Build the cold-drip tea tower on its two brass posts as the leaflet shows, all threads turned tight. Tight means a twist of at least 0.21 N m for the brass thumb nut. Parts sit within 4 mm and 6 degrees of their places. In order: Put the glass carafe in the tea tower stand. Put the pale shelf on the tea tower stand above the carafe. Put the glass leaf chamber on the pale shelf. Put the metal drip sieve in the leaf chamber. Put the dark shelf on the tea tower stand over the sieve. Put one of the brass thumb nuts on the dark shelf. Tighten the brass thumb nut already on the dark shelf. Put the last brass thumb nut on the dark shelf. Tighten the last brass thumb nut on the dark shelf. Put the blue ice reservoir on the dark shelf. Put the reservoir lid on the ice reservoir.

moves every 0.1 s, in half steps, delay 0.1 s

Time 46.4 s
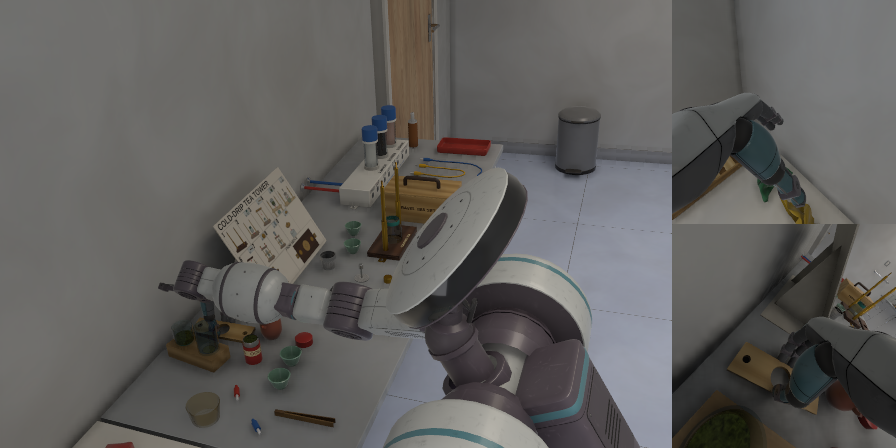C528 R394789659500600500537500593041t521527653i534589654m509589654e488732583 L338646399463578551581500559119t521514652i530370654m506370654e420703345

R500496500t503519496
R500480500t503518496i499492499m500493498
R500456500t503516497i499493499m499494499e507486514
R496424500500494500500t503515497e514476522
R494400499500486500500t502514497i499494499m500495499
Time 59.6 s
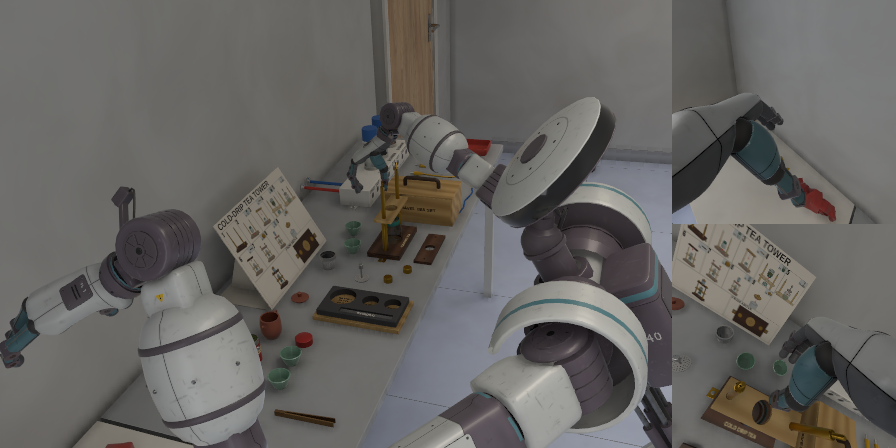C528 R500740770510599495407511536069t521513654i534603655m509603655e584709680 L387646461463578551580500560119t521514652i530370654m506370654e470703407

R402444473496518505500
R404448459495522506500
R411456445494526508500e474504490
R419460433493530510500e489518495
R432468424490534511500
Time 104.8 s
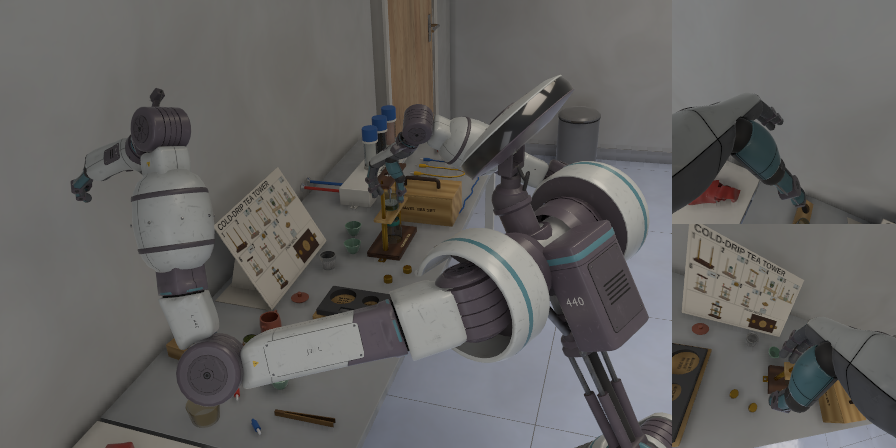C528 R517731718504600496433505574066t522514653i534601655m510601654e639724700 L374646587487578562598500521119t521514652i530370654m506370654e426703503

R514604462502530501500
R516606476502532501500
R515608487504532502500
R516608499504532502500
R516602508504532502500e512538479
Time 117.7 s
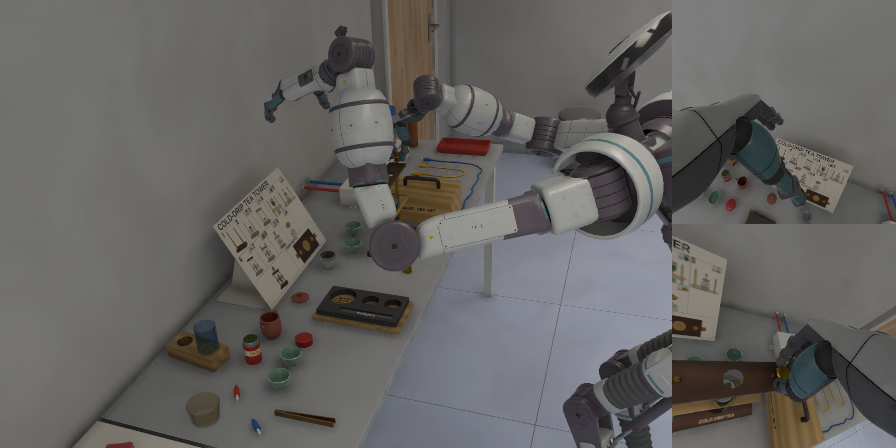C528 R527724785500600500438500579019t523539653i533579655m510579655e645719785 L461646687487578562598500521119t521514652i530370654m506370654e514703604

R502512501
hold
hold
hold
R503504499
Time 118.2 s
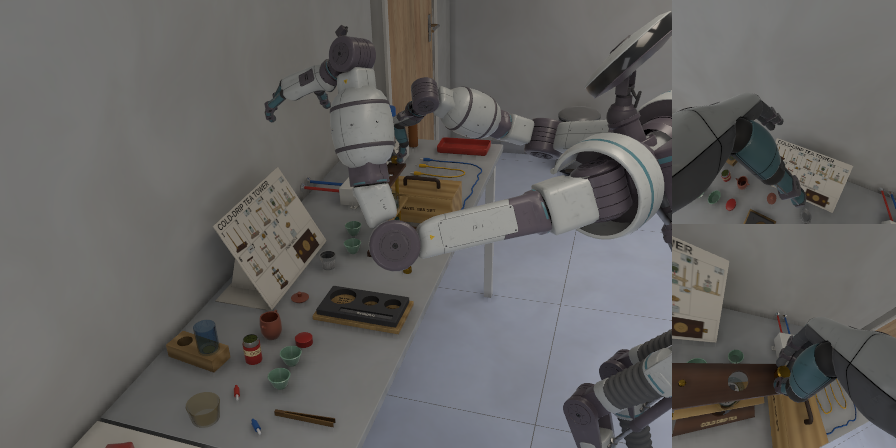C528 R526725784499600500438499579019t523540652i533579655m510579655e646720785 L461646687487578562598500521119t521514652i530370654m506370654e514703604

R501498498
hold
R501500498
R501504498
R501506498
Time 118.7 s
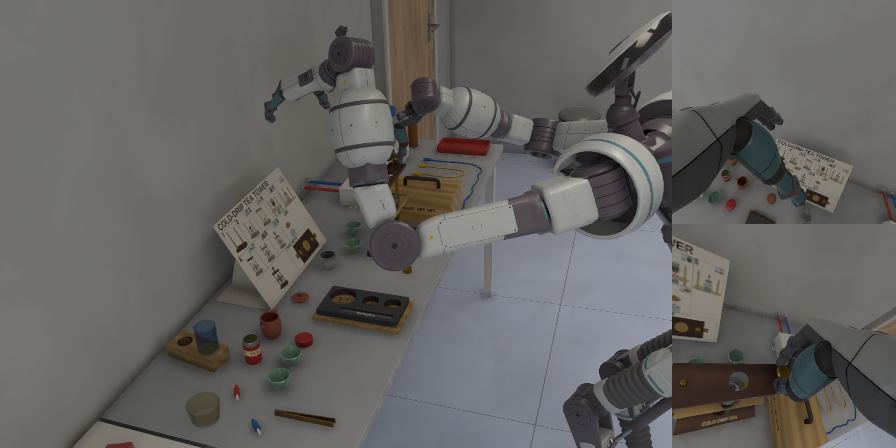C528 R526724784500600500438500579019t523539653i533579655m510579655e645720785 L461646687487578562598500520119t521514652i530370654m506370654e514703604

R500506500
R502506501t503513496
hold
hold
hold
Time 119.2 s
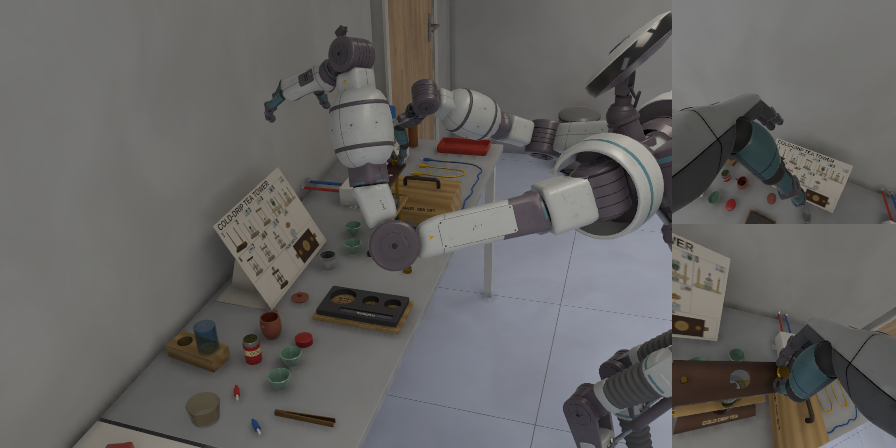C528 R527726784500600500438500579019t523539653i533579655m510578655e646721785 L461646687487578562598500520119t521514652i530370654m506370654e514703604

R498502499501504498500
R498504499501508498500
R498506499500516500500
R498506499498530499500e484488492
R496508498498558499500e469446496
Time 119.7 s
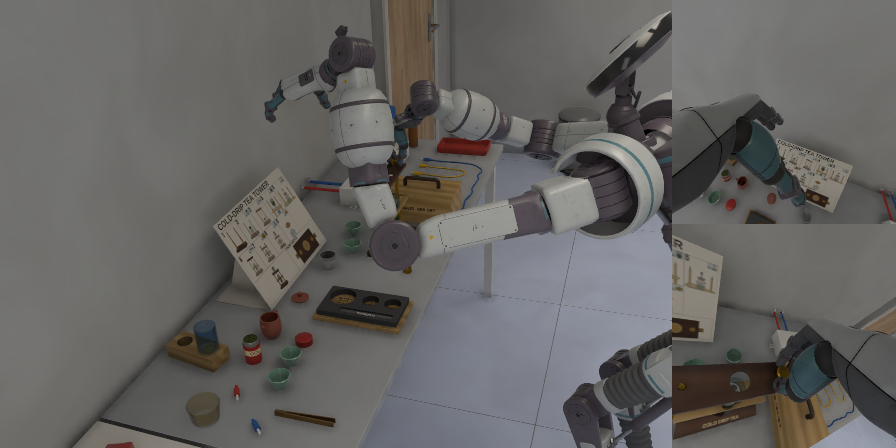C528 R527726784500600500448500585019t523539652i533579655m510578654e644720783 L461646687487578562598500521119t521514652i530370654m506370654e514703604

R496508498499584497500e455408496
R498506499501588498500e451398492
R498508499501578498500e455382492
R498508499499572497500e457356488
R500508500497578496500e456344472
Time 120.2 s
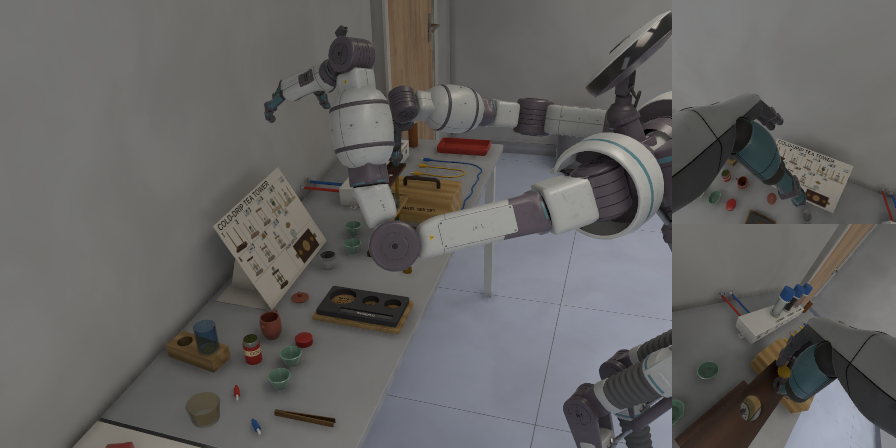C528 R526726783499600500513500599018t523540652i533579655m510579654e633692782 L461646687487578562598500521119t521514652i530370654m506370654e514703604

R502508501499586497500e443354448
R501508503499594497500e431374425
R501508503499602497500e425400407 Le500500500
R503506504498596499500t500512497m499497499e426430403 Le500498500
R503506504499582497500e436460410 Le500500500
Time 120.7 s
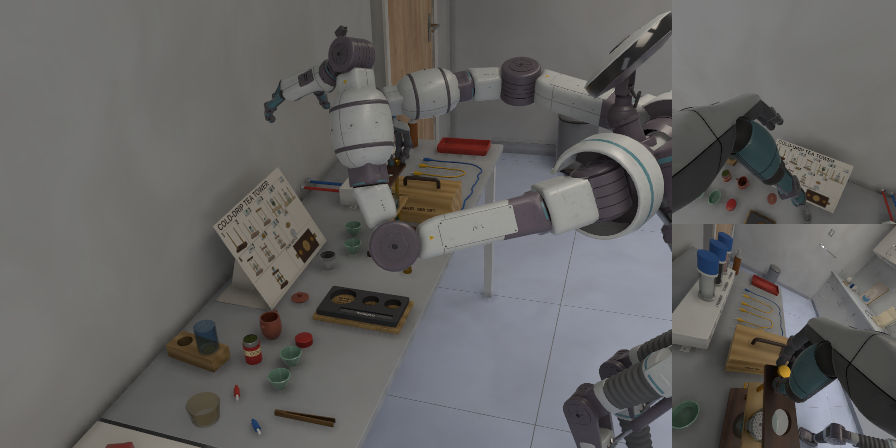C528 R526726783500600500581500559018t524539652i533578655m510577654e617663764 L461646687487578562598500521119t521514652i530370654m506370654e514703603

R503506504499570497500e443482415 Le500502500
R504504502501556498500e454494429
R502504501500530500500i499495498m500499499
hold
R504504500t502515495
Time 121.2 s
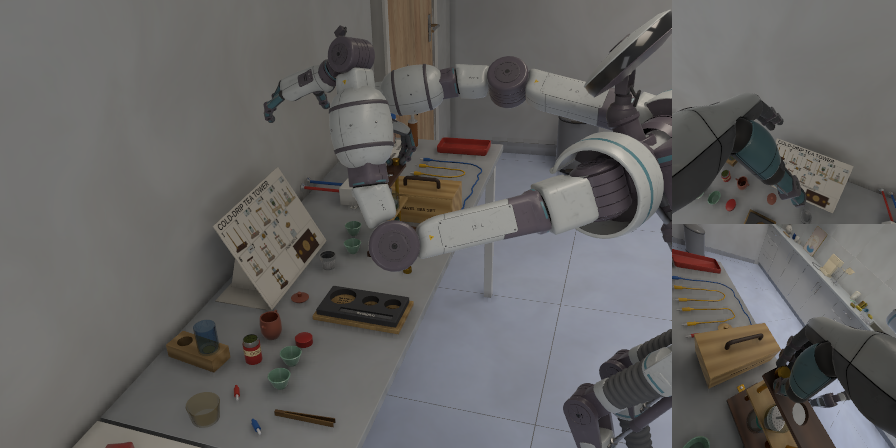C528 R526726784499600500597501524019t522538653i533577654m509577654e608660750 L461646687487578562598500521119t521514652i530370654m506370654e514703603

Rt502514496m500499500
hold
Rt501508498i500497499
R504502502500494500500t500501500i500499500m500499500
R504502502500482500500t500499500i500501500m500500499e513492519
R504502502498464499500m500501500e526486534
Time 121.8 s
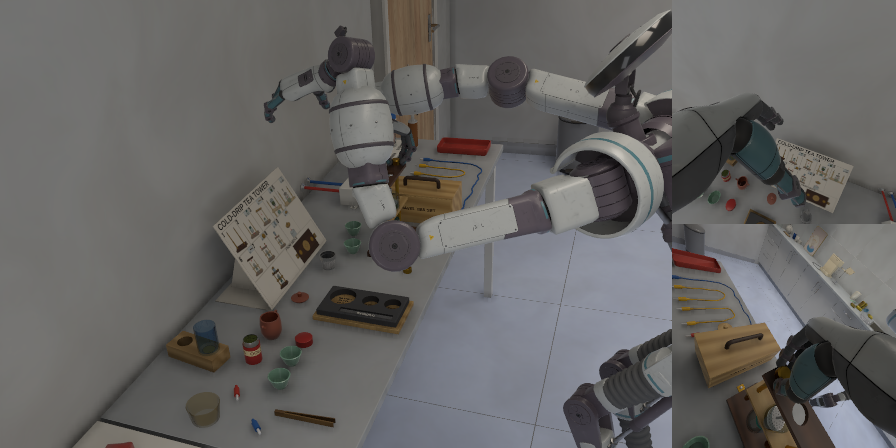C528 R526726784499600500596501527020t522537653i533577654m509577654e609659752 L461646687487578562598500520119t521514652i530370654m506370654e514703603

R502504501498442499500t500499500i500501500m500502500e544486556
R500502500500416500500i500502500m500503501e559482577
R502502496500400500500t499497500i500505500m500505500
R502500496500394500500t497496500i500505500m500507501
R504502497499394502500t497495500i500505500m500507501
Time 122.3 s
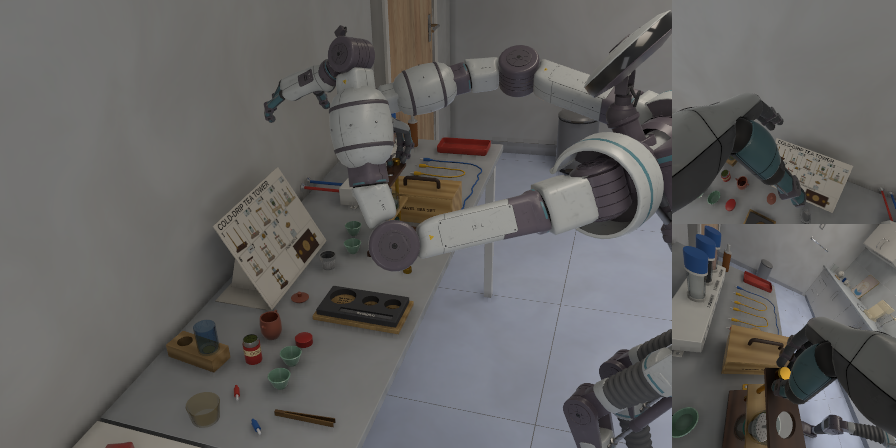C528 R526726784500600500562500579027t523533653i533581654m509580654e623653768 L461646687488578562598500520119t521514652i530370654m506370654e514703603

R502502496497394501500t497496500e591462570
R502502496497392501500m500501500
R501502498499392502500t498497500e593482566
R503502499499392502500t498498500
R502502496497392501500t499500500i501500500e594506562
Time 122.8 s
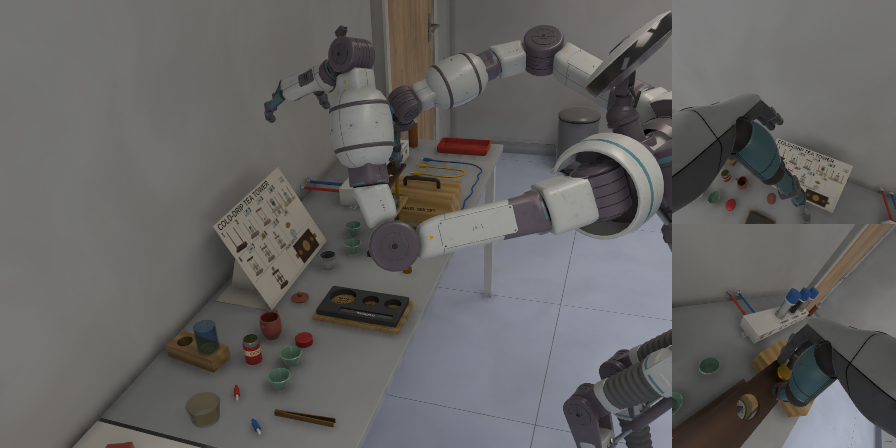C528 R526726784501600501475500597037t521529653i533588655m509585654e645646784 L461646687488578562598500520119t521514652i530370654m506370654e514703604

R501502494496396503500t500504500i501498500m500499500
R501500494498402504500t501508499i500494499m500497499e580528551
R501500498498408504500t502513498i499493499m500495499
R499498497498416504500t501509498i499494499
R500500500496424503500t500495501i500497500m500503501e535546528
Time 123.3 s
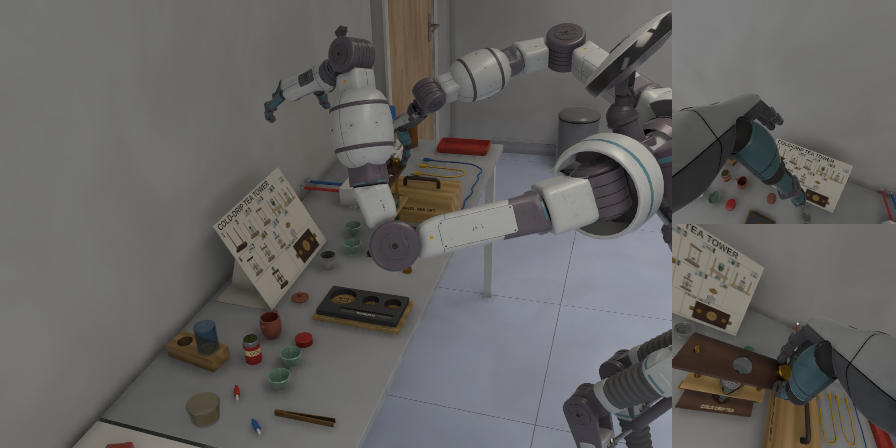C528 R526727784501600501411500545026t522538652i534588655m509582653e662654796 L461646687487578562598500520119t521514652i530370654m506370654e514703603

R501500498497428501500t499491501
R501500498497428501500t499491502i500494499
R501500494497428501500t500497500i500491498e499596517
R501498494497426501500i500488498e486624511
R503500493498422499500i501485497e466638497
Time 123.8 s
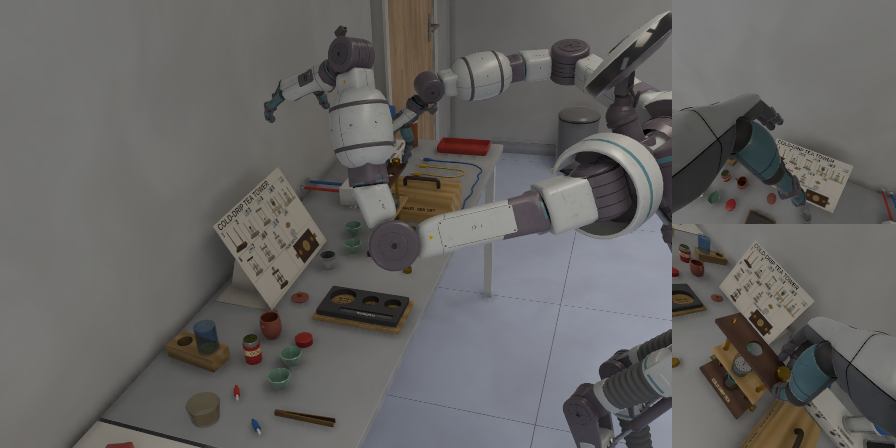C528 R525726784500600501401500486040t521530653i532596656m509585654e664672800 L461646687487578562598500521119t521514652i530370654m506370654e514703603

R508500493500416500500t500501500i501481497e445634481
R504502500499430502500i500496499e444600473
R499514502498462499500i500503501
R497516501i500506501
R500510500501498498500
